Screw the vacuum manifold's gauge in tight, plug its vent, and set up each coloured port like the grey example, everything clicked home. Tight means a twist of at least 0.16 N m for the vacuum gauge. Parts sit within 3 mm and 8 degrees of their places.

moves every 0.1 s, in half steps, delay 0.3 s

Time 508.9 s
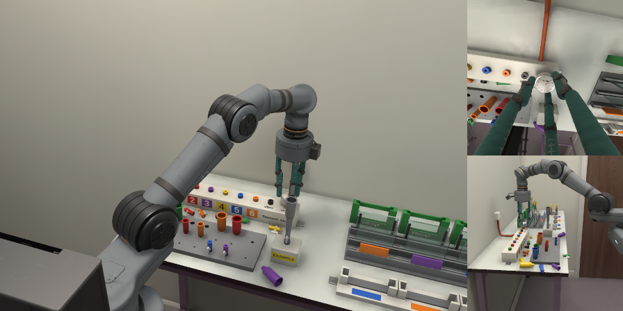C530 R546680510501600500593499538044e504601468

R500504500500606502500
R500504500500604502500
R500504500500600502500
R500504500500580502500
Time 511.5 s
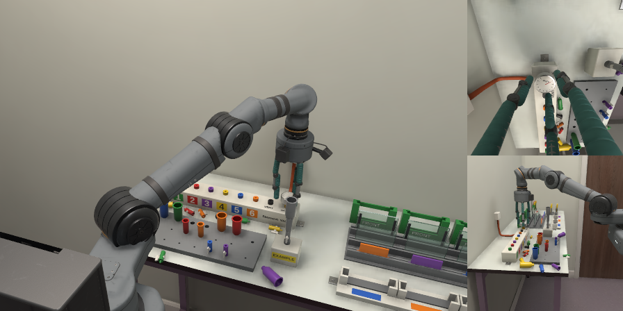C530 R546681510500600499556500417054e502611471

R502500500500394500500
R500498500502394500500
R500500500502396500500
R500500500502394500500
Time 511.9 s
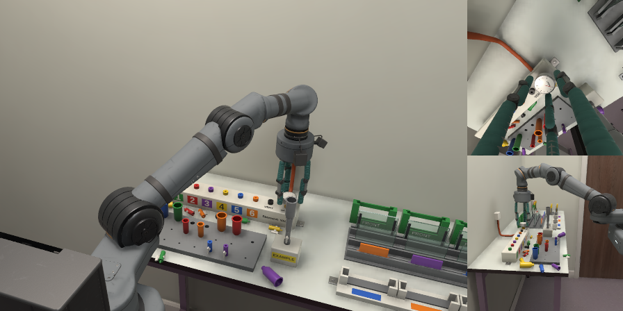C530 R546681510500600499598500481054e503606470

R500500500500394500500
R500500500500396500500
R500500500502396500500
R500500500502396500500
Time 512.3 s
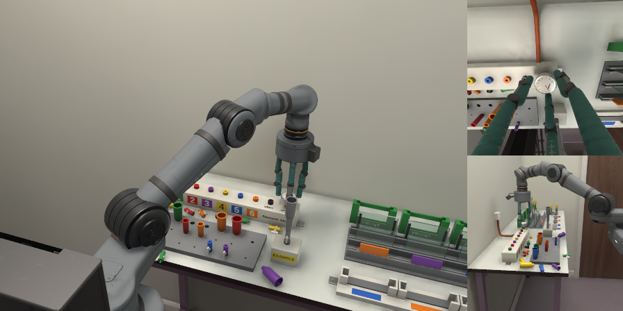C530 R546681510500600500583500556054e504603469

R500500500500394500500
R500500500500394500500
R500500500500394500500
R500500500502394500500
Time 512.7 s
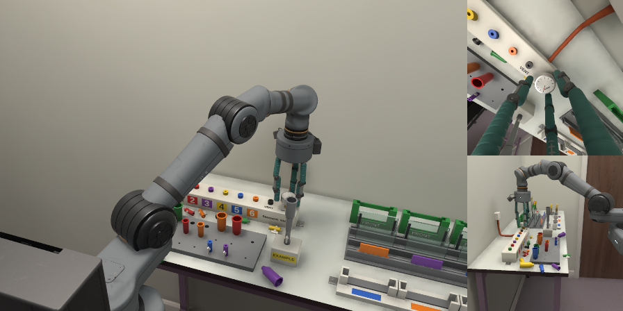C530 R546680510500600500520500598054e505600468

R500500500502394500500
R500500498500396500500
R500500500500396500500
R500500500500394500500
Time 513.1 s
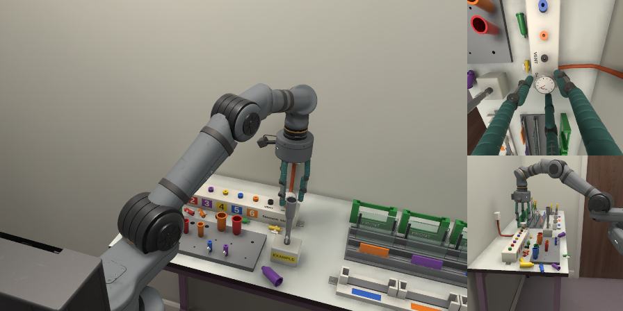C530 R546681510501600500443500582054e506598466

R500500500500394502500
R500500500500398500500
R502500500500426500500
R500500500500468500479
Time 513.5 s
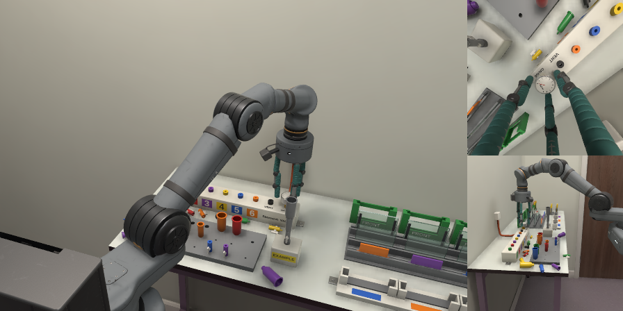C530 R546681510500600500402500518054e508598465

hold
hold
R500500500500500500500
hold
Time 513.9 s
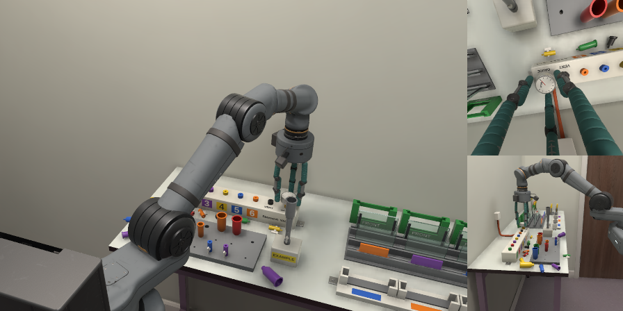C530 R546681510500600500403500476051e509598465

hold
R500500500500502500500
R500500500500532500500
R500500500500572500500
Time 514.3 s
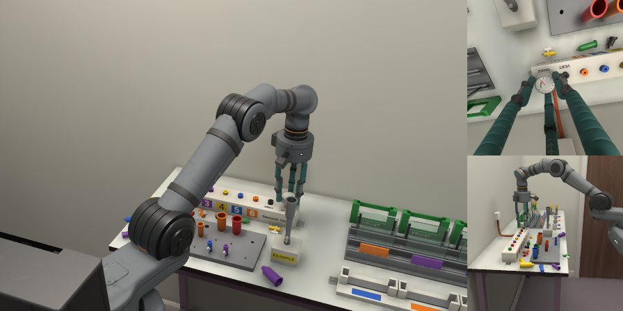C530 R546681510500600500403500476044e509598465

R500500500500596500500
R500500500500602500500
R500500500500602500500
R500500500500604502500e489510511
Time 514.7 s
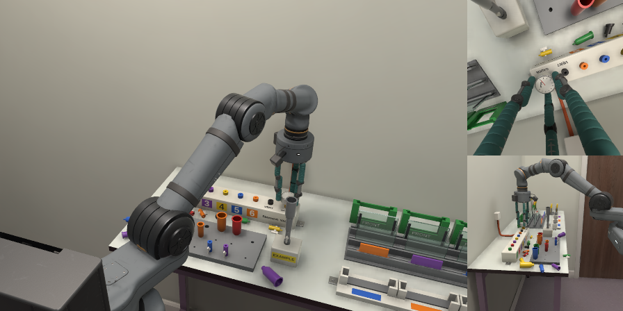C530 R546681510500600500401500510044e508598465

R500500500500602502500
R500500500498602500500
R500500500498604500500
R500500500498604500500
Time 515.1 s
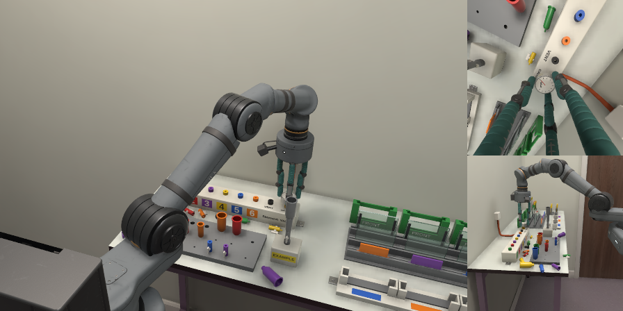C530 R546681510500600500435500576044e506599467

R500500500500604500500
R500500500500604500500
R500500500498602502500
R500500500500602502500
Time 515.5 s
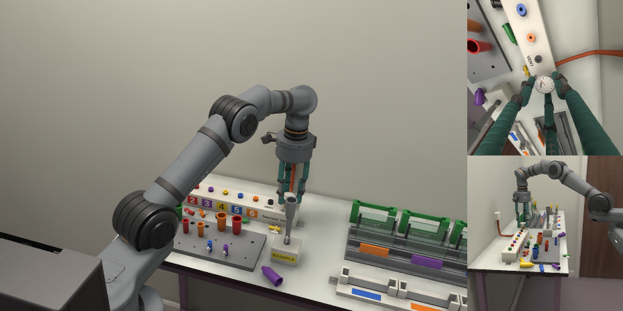C530 R546681510500600500507500600044e504601468

R500500500500604500500
R500500500498604500500
R500500500500602502500
R500500500500604502500
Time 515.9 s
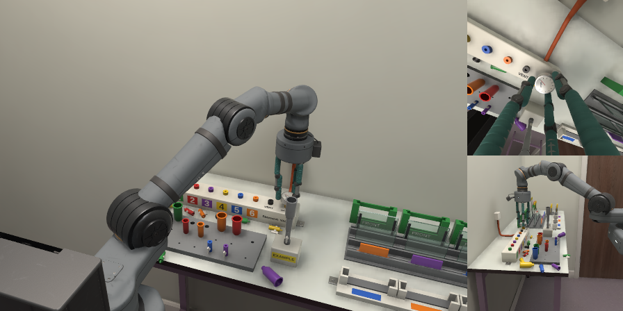C530 R546681510500600500574499567044e503603469

R500500500498604502500
R500500500500604502500
R500500500500602502500
R500500500500602502500
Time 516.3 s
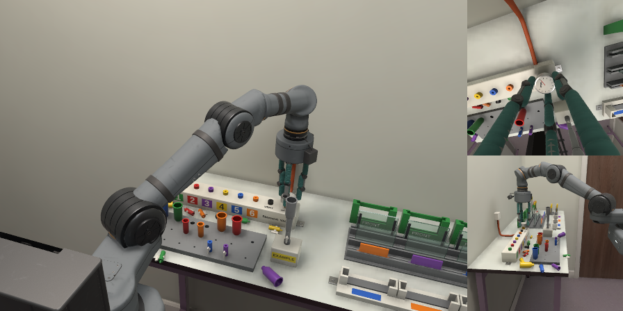C530 R546681510501600500600499496044e502606470

R500500500500604502500e500526504
R500500500500602502500
R500500500500574502500
R500500500500532502500
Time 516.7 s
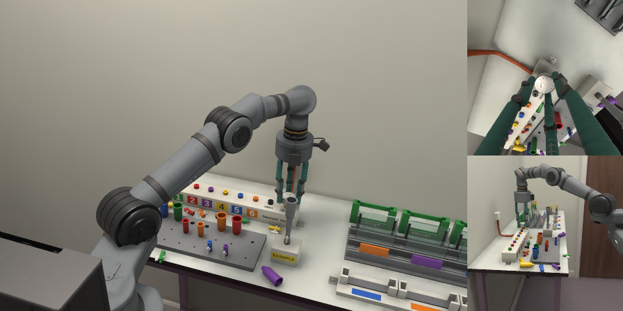C530 R546681510501600500570500428044e501610471

hold
hold
R500500500500500502510
hold
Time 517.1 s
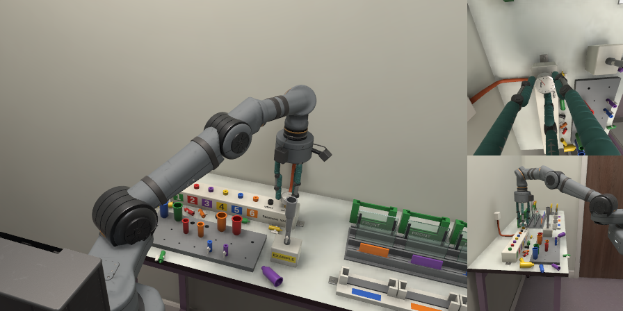C530 R546681510501600500533500406044e501613471

hold
hold
R500500500500486500500
R500500500500446500500
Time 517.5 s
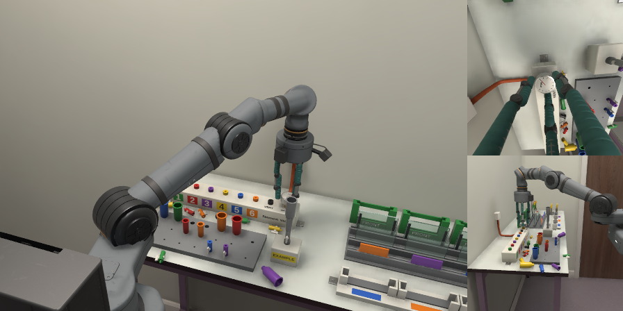C530 R546681510500600500533500406054e502613471

R500500500500412500500
R500500500502396500500
R500500500502396500500
R500498500500394500500
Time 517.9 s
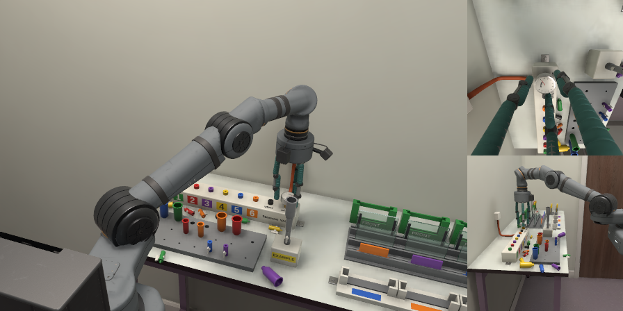C530 R546681510500600500557500418054e502611471

R500500500500394500500
R500500500502396500500
R500500500502394500500
R500498500502394500500
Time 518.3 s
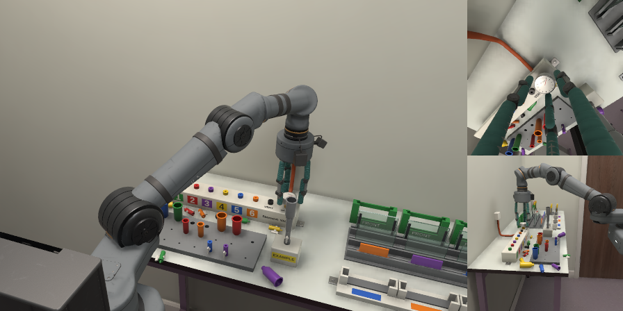C530 R546681510500600499598500481054e503606470

R500500500500396500500
R500500500500396500500
R500500500500396500500
R500500500502394500500
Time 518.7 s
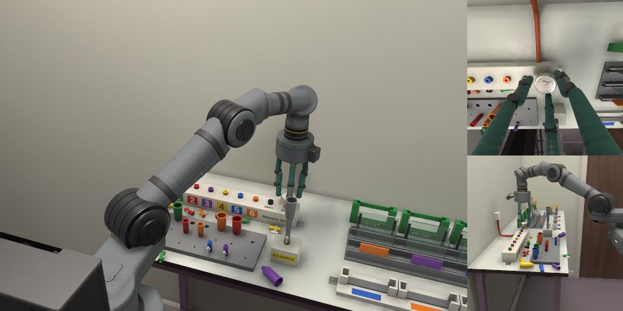C530 R546681510500600500582500557054e504603469

R500500500502394500500
R500500500500394500500
R500500500500394500500
R500500500500396500500
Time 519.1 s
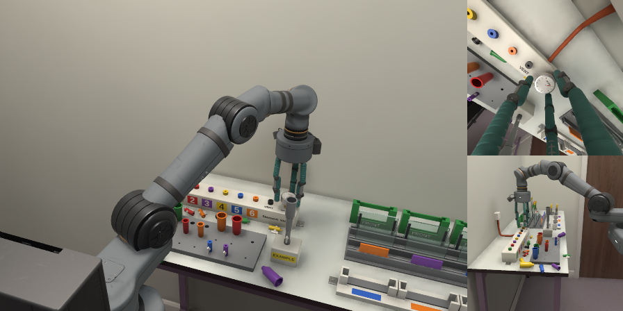C530 R546681510500600500519500598054e505600468

R500500500500394500500
R500500500500394502500
R500500500500394502500
R500500498502396500500
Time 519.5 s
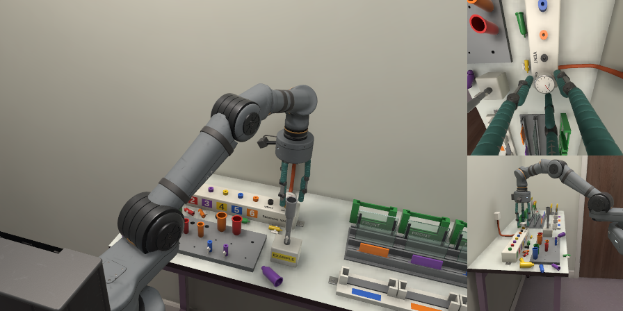C530 R546681510501600500444501583054e506599467

R500500500502394500500
R500500500500396500500
R500500500500408500500
R500500500500446500500
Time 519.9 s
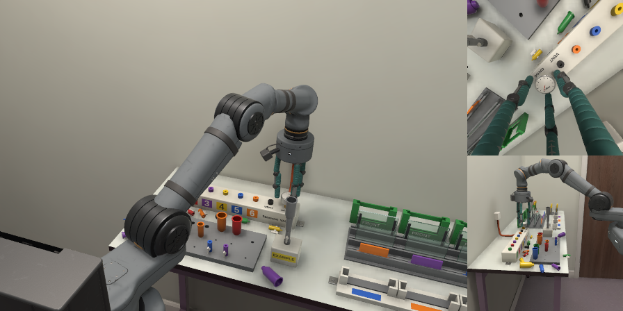C530 R546681510500600500402500518054e508598465

R500500500500484500479
hold
hold
R500500500500500500500
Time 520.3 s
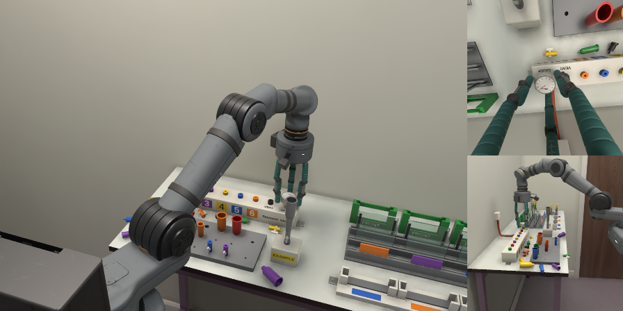C530 R546681510500600500406500465054e509598464

hold
hold
hold
hold
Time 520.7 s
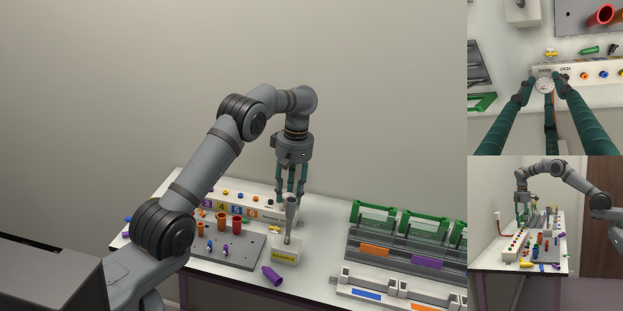C530 R546681510500600500406500466045e509598465

R500498500500512500500
R500498500500552500500
R500500500500586500500
R500500500500602500500
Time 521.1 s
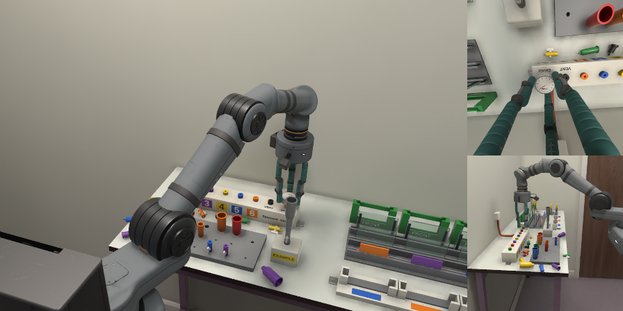C530 R546681510500600500406500467044e509598465

R500500500500602500500
R500500500500604502500e489508511
R500500500500602502500
R500500500498604500500
